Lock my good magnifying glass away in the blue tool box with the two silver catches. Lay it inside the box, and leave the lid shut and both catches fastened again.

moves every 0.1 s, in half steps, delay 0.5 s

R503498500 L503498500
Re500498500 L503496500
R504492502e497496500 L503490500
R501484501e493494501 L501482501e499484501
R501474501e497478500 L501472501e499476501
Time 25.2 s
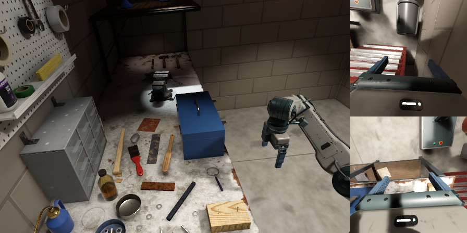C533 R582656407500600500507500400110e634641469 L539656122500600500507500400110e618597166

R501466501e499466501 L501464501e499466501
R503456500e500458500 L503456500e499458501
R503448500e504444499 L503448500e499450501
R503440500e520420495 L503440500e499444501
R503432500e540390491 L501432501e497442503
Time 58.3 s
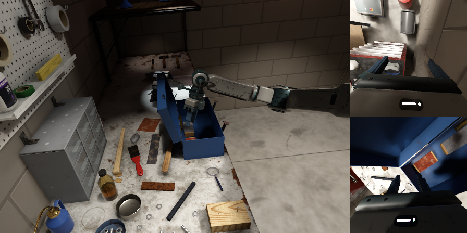C533 R507649455478596484550525583045e605621454 L539579122500600500507500400110e619520166

R566580394505564488500
R559582404502562490500
R550580418500556492500
R534580445497538494500
R518576473
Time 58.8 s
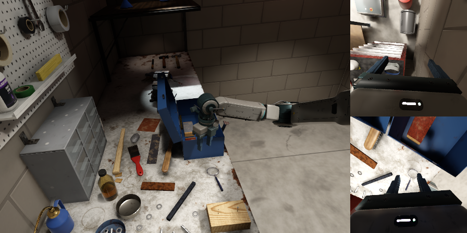C533 R522666429495600498583505555045e610639444 L539579122500600500507500400110e619520166

R507568493
R504554502500502500500
R503534503
hold
hold
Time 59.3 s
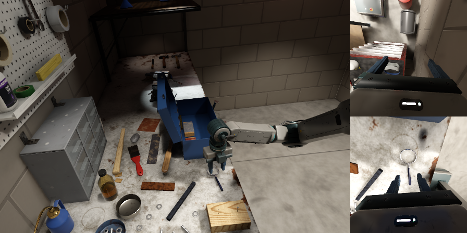C533 R531683413500600500597500523045e616654432 L539580122500600500507500400110e618520166

hold
hold
hold
L503496503
R501498501
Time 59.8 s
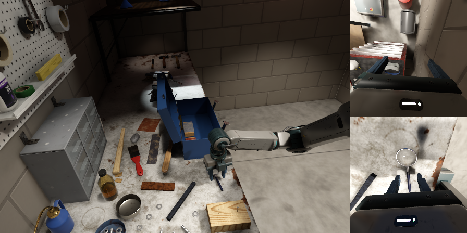C533 R531691413500600500597500522045e618657429 L539579122500600500507500400110e618520166

R500498503
hold
R500500503
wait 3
R501514501500500500486
R501528501500500500460
R503528500500500500460
R501516501500500500460
R501504501500500500480
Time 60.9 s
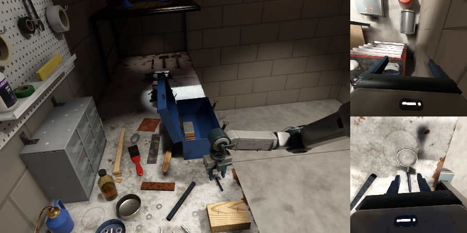C533 R531691413500600500597500522045e618657429 L539579122500600500507500400110e618520166

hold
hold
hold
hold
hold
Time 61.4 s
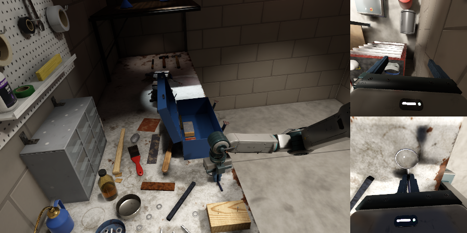C533 R531695413500600500597500522008e618658427 L539579122500600500507500400110e618520166

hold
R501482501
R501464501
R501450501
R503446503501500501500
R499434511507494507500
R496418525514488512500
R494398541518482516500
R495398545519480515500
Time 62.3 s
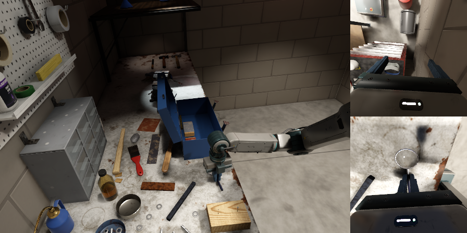C533 R531692413500600500597500522007e618657429 L539579122500600500507500400110e618520166

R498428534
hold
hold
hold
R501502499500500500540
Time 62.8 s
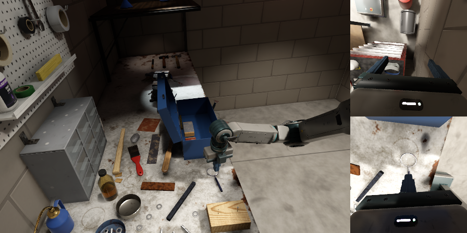C533 R530676417493599507596505529000e617648438 L539579122500600500507500400110e618520166

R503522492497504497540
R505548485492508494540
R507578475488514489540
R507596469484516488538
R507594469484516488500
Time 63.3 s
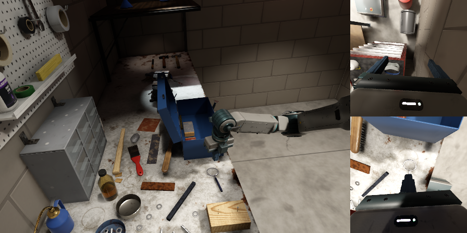C533 R529670420490599511594506534000e616645441 L539579122500600500507500400110e618520166

R507578475488512489500
R505546485492508494500
R503522492
hold
hold
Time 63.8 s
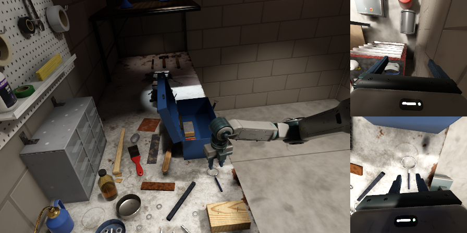C533 R530683416496600504596503526044e617654432 L539579122500600500507500400110e618520166

hold
hold
R501508501500500500490
R503520503500502500486
R504524502
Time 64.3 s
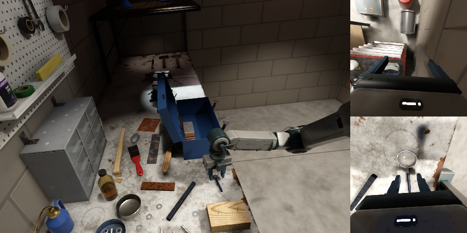C533 R531691413500600500598500522044e618657429 L539579122500600500507500400110e618520166

R504522502
R501512501
hold
hold
R501498501500500500496
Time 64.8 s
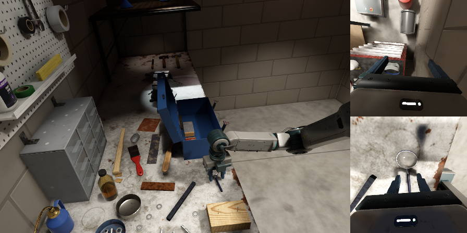C533 R531693413500600500598500521034e618657428 L539579122500600500507500400110e618520166

hold
R501498501500500500474
hold
hold
hold
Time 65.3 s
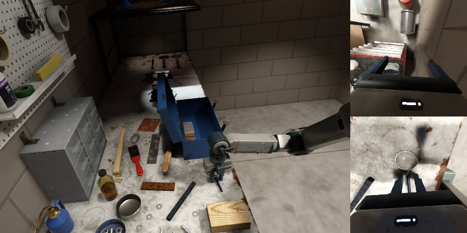C533 R531695413500600500598500521026e618658427 L539579122500600500507500400110e618520166

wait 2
R504482502
R503464500
R501450501
R500446503
R500432508501502504500
R498414518504504507500
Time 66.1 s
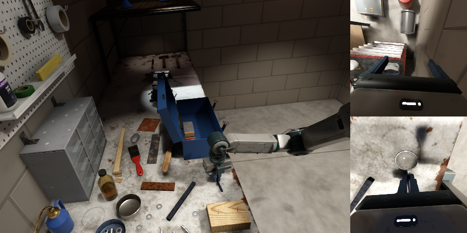C533 R531695413500600500598500521007e618658427 L539579122500600500507500400110e618520166

R497392532507506510500
R493380549507506510500
R489380572507508507500
R485392594506510503500
R481418617504512499500
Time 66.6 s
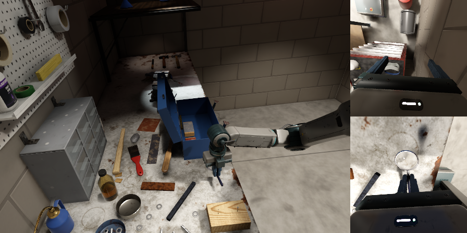C533 R530683414498600501598502520007e616653433 L539579122500600500507500400110e618520166

R480440634504512496500
R483462642502512496500
R487476647500512494500
R492490647499510496500
R498502644497510497500
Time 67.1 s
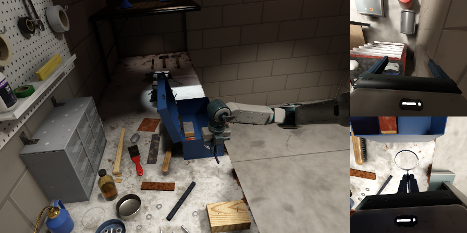C533 R527660430494600506599505514007e614634449 L539579122500600500507500400110e618520166

R504512636497506497500
R508522622496504498500
R506532594493498498500
R504538564493494498500
R501530534494494500500
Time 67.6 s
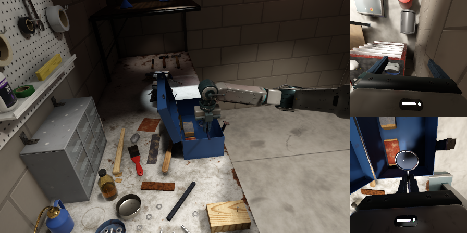C533 R524656459499600505600501506007e614620457 L539579122500600500507500400110e618520166

hold
hold
R504498499
hold
hold
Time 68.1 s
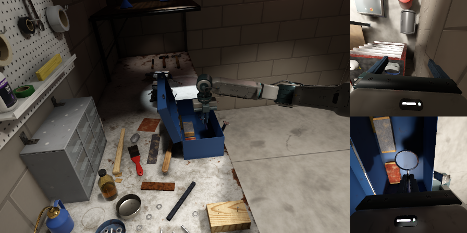C533 R525661478500600500600500506007e613618458 L539579122500600500507500400110e618520166

hold
hold
R503498497
hold
hold
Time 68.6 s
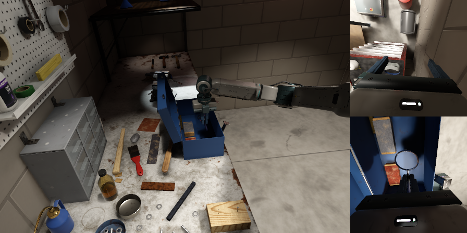C533 R525663479500600500600500507007e612619458 L539579122500600500507500400110e618520166

hold
R501522499
R501550499
R501584499
R501602501501498501500
R503606500
R503598500
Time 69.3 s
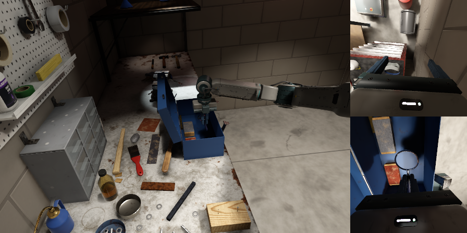C533 R525664479500600500600500507007e612619458 L539579122500600500507500400110e618520166

R503578500
R501558499
R503542500
R503534500
R503522500
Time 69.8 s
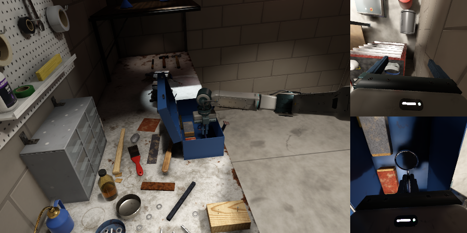C533 R525683479500600500600500508007e612628452 L539579122500600500507500400110e618520166

R501510499500500500517
hold
hold
hold
hold
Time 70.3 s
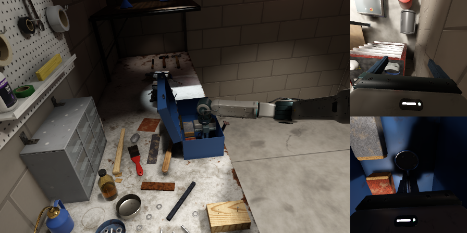C533 R525694478500600500600500508007e611633449 L539579122500600500507500400110e618520166

R503498500
hold
hold
R503470500500500500506
R503440500
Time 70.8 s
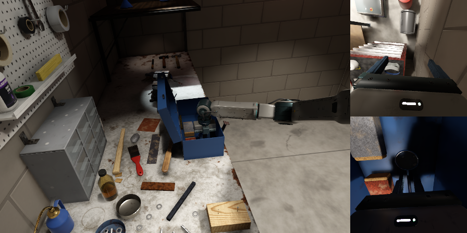C533 R525694478500600500600500508024e610634449 L539579122500600500507500400110e618520166

R503404500
R503388500
R503392500
R500406500500498500500
R490416509503484506500
R475418523506468513504
R458414543507452523500
R445412555508442530503
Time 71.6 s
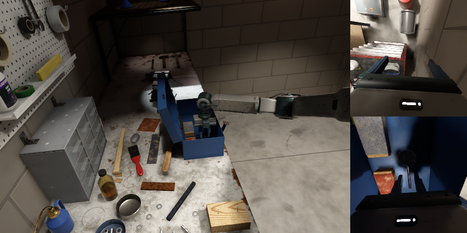C533 R525680479500600500600500508030e612626454 L539579122500600500507500400110e618520166

R437414568512438537500
R431416573513438542503
R428416578516440548500
R425414578517444549503
R427412577520448552500
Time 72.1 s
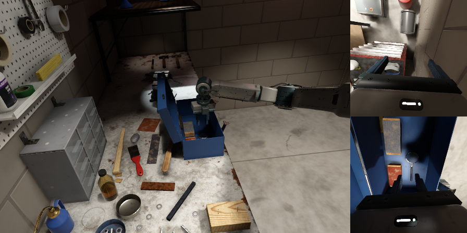C533 R521664482494600502597506523034e612619457 L539579122500600500507500400110e618520166

R427406574523452555500
R430400569525454558500
R432394564528458558500
R433390557531462558500
R436390552534466558503
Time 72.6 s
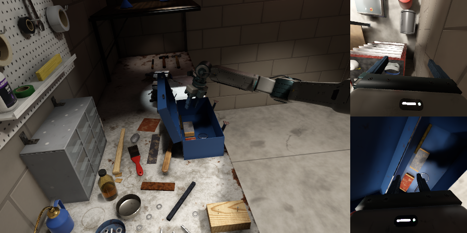C533 R505645498460592501570529566043e606610459 L539579122500600500507500400110e618520166

R435392545538470557500
R437398541544474555500
R439418536550480549500
R444442534552486542500
R452474530548494529500
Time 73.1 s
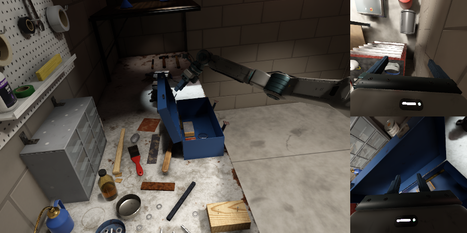C533 R490624512427569498531535588043e598605458 L539579122500600500507500400110e619520166

R462498526541500519500
R477508516528502510500
R491506508
hold
hold
